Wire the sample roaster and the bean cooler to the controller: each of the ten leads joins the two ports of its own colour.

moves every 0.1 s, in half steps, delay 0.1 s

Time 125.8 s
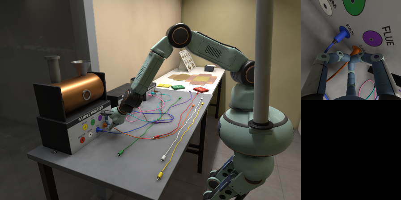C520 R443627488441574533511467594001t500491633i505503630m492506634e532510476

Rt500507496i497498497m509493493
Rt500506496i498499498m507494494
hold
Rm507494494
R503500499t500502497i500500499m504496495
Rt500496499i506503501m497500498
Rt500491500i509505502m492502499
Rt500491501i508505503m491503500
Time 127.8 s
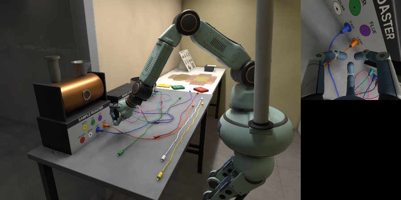C520 R457613485438574528501465594020t500482633i515509633m484509632e543493477

R601468524504486493500
R602484534501490491500
R602494544499492490500
R600502548499494490500
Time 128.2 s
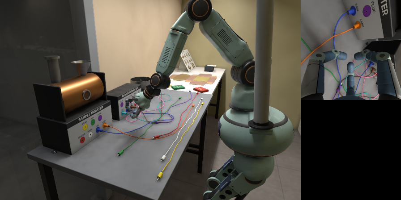C520 R479608492440576523491464593020t500482633i515509633m484509632e554481482

R598510551498498489500
R595516552498500489500
R594522553496502488500
R591526554494504487500
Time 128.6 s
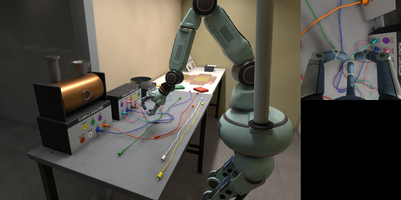C520 R500611503445581521487467594020t500482633i515509633m484509632e561477490

R587534553493506486500
R578540553490506486500
R551540540490506489500
R526540526494504491500
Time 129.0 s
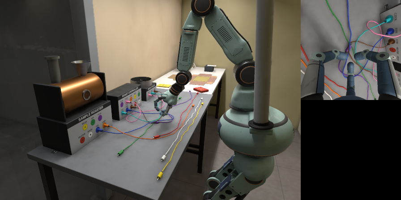C520 R516619513454587517488475596020t500482633i515509633m484509632e561479499

R509526513
R504514505499500497500
R502504501
hold
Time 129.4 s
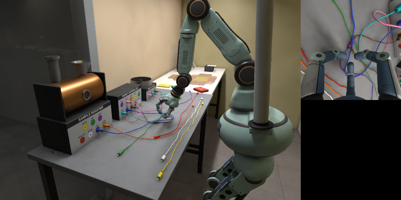C520 R517623515456588516488477596020t500482633i515509633m484509632e558481501

hold
R498524499501486506500t500501499i498499499m502500499
R498546499502472511500t500504498i495497497m505498497
R498550499503476514500t500501499i499499499m501500499
R498540499505486515500t500503499i497498498m503498498
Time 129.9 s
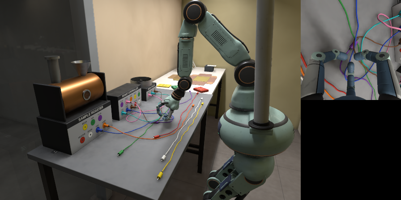C520 R517629515450586511477475594015t500484631i512507631m487508631e552490507

R498528499503494514500t500502502i500500502m501499502
R497518501502498508500t500501500i498499500m501499500
R492510502t500500501i501501502m500500502
R484504502501500503500
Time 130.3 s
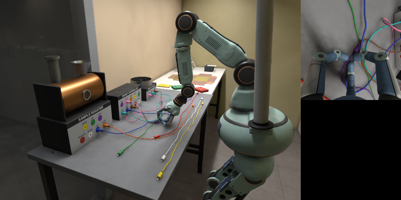C520 R516635515443581511475471592012t500485632i511507632m488507631e547496510

R479502503
R477504502m498500502
R482506503
R487506501t500505500i496497500m502497501
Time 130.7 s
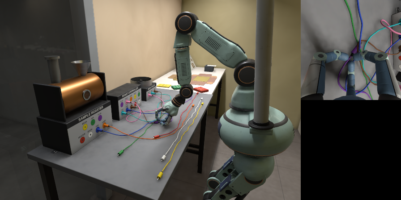C520 R512635515442581511476470592012t500485632i512507633m489507632e546496509

R492508502m503497501
R494510501t500505500i495497500
R497510501t500504500i495498500m503497501
Rt500504500i496498500m503497500
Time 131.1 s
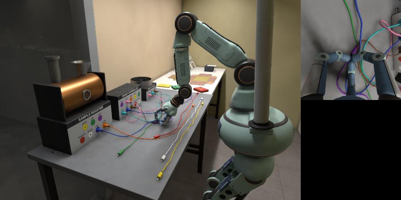C520 R512635515442581511476470592003t500491632i508504632m493506632e546497510

Rt500505500i496498500m503496500
Rt500505500i496497500m503495500
Rt500506500i495497500m503495500
Rt500506499m504495499
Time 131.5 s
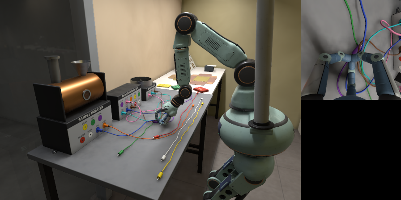C520 R512635515442581511476470592000t500494634i506504634m494506634e546497510

Ri494497498m505494498
Ri494496498
Rt500506495i494496495m505494495
Rt500509493i490494492m508492492
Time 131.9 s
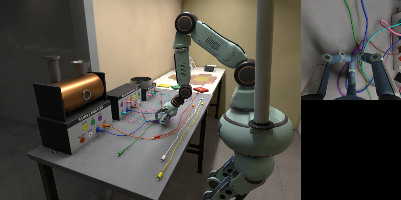C520 R512635515442581511476470592000t500495636i506504635m495507635e546497510

Rt500511492i488493490m511490490
R496504500498502496500t500508494i491494492m508492492
R496496500497506493500t500499496i499498495m501496495
R502492501496514488500t500491498i506502498m494500498
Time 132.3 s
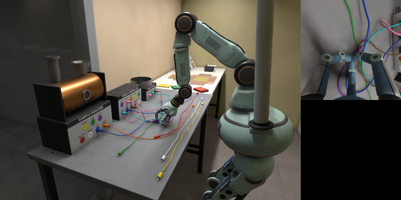C520 R512635515444582511476471593000t500495635i506504634m495507634e547495508

R513492501495524482500t500490498i507504499m492501498
R521496501492528478500t500492500m492503500
R522502500491528477500m496502501
R516510498492524483500t500499500
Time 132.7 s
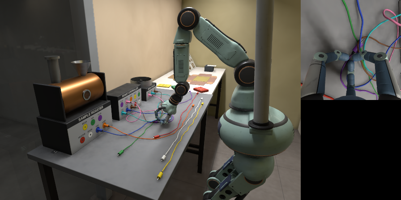C520 R515634516458589516489477597014t500485633i512507632m487507632e549491504

R507512497493518488500
R499510494497512493500
R493506488499508497500
R486504489
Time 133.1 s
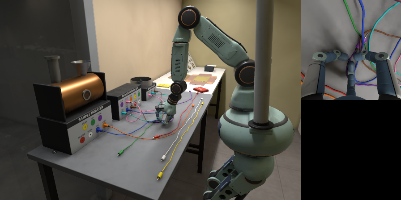C520 R517636515467593518500481598014t500485631i513508633m488509632e548491502

R478504490501500503500
R476504497503500507500t500499502i500499500m498499501
R478502500505500508500t500501502i499498500m500498501
R486504500505500508500t500504501i496497500m503497501
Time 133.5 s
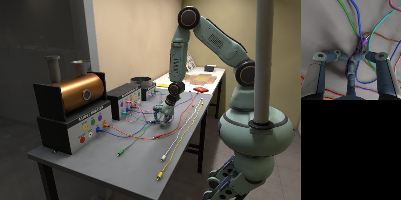C520 R513636513465592519501480598013t500486632i513508632m488508632e547492500

R493506500505500508500t500504501
R497506501505498508500t500504501i496498500m503498501
R499506502503498507500t500504501i496498500m503498501
R499506502502500504500t500504501i496497500m503498501
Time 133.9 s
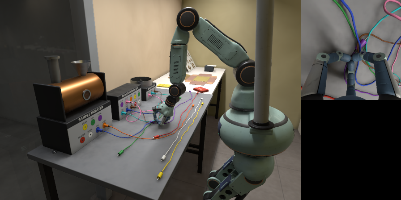C520 R512636513460589521502477597003t500492632i509505633m492505632e546493500

Rt500504501i496497500m503497501
R497506501t500505500i495497499m499500500
Rt500500499i495497499
Rt500499499i494496498
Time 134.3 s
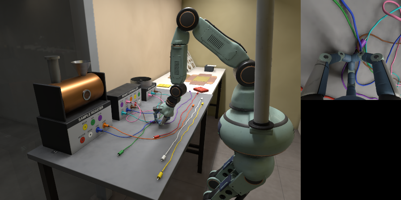C520 R512636513459589522503477597000t500495633i506504634m493506633e546493499

Rt500501499i496497498m499498500
Rt500504498i496497496m502497498
Rt500507497i492495494m506495496
Rt500509495i490493491m508494494
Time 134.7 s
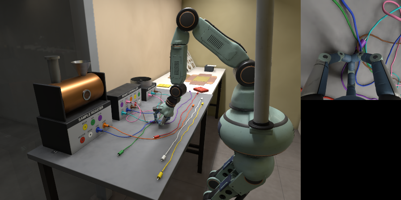C520 R512636513459589522503477597000t500493632i506504634m492506632e546493499

R502506501t500508495
R506506499
R517506496i491493492
R528506494
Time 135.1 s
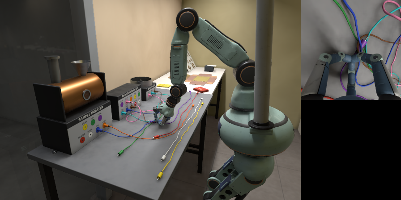C520 R512636513459589522503477597000t500495632i504504633m493506632e546493499

R539506494500492500500
R547506494500484500500
R548506500500474500500
R546506506500466500500
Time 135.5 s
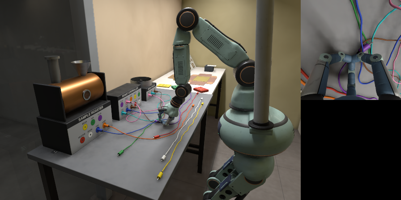C520 R520636512458589519495477597000t500495632i504505633m493506632e547493503

R545506515500462500500
R543506523499462502500
R534506524499464502500
R526506522500466500500
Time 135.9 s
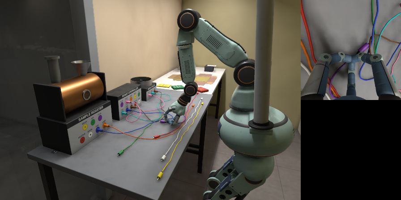C520 R529636515454588507470476592000t500495632i504504633m493506632e552493515

R516500515500466500500t500505496i493494493m506495495
R509490508498468499500t500497499i501499497m500498498
R502472504498470499500t500490500i509503499m494502500
R501456503500470500500t500488501i511504500m492503501
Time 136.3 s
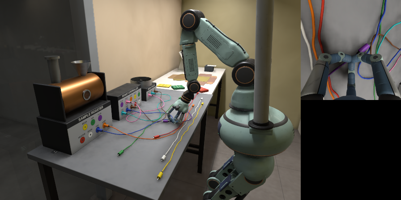C520 R532634518454589496449477583000t500493632i506505632m492505631e558490520

R500452504500470500500t500491501
R497454505500472500500m496502501
R497466505500480500500
R499484502500490500500
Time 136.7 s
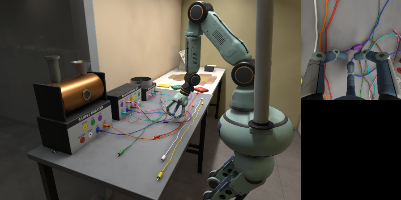C520 R531624518455588487433477570019t500482633i515508633m485509633e567482517

R500494500500496500500
hold
hold
R498502499500502500500
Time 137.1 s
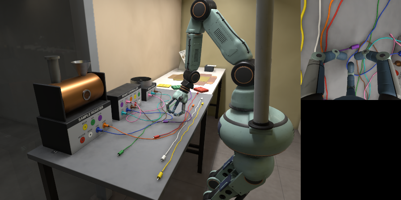C520 R531623518456588485430477568020t500482633i516509633m485509633e568481517

R487512494500512500500
R478524490499526497500
R476530489500532496500
R479530489500536496500
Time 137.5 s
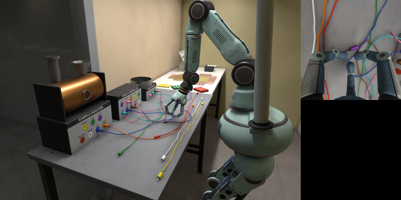C520 R528626517456589491439478576020t500482633i516509633m485509633e562484515

R485530490500538500500
R489528495501536503500
R494522501501530506500
R497518501501522506500
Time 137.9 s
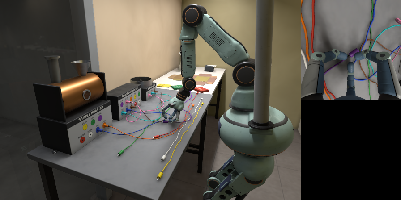C520 R525632516455589501459478588020t500482633i516509633m485509633e556488513

R497514501501512506500
R497512501t500506500i495498500m504498500
R500510500
Rt500505500m504497500
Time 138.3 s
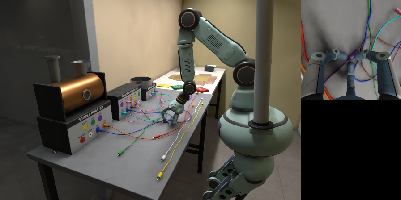C520 R524635516452587507469476592016t500485633i515508632m486508633e551493513

R501510498t500505500m504497500
Rt500505500m505497500
Rt500499499
Rt500503498i497498499m503498498
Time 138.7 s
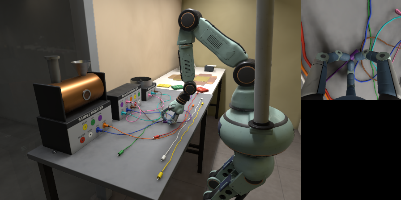C520 R525635516452587507469475592012t500488634i516509633m490506634e551493513

Rt500506496i493496497m507496495
R500510500t500509495i489494494m510494492
hold
R503504499499500494500
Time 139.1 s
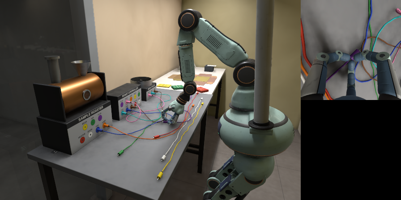C520 R525635516452587507469476592006t500490633i511506628m491507633e551493513

R504498498498498492500i495497500
R507490493499494487500t500506496i497498501
R510484488498492484500i499499501m507494494
R503472476498488484500t500505497i500500501m506495495
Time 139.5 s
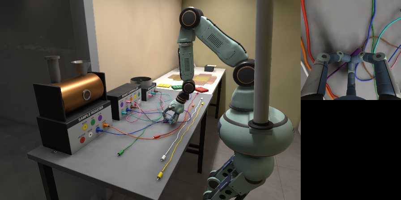C520 R526634515459591505464479591001t500492632i507504628m493506632e554489511

R492464464499484487500i499500501
R479458458499486494500
R472456458499488502500m506494495
R479468470
